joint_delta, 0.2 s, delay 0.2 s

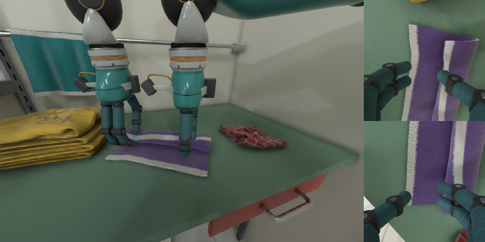R joints 92 35 -78 100 83 -84 90, 429 -12 923, 9 -1 -100, 99 -11 9, 36, tips 0 -27 146, 12 25 147, -12 26 147. L joints 114 50 -113 105 102 -54 -118, 457 121 926, 9 -2 -100, 99 -13 9, 36, tips 0 27 146, 12 -26 147, -12 -26 146. Torso joints 483. Base. Head 0 24. Camera 200 0 1074, 91 0 -41, 0 -100 0

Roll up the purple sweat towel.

R506490513419535487426501t500500500i500501500m500500500 L491474516410569458418501t500500500i500500500m500501500 B500500500
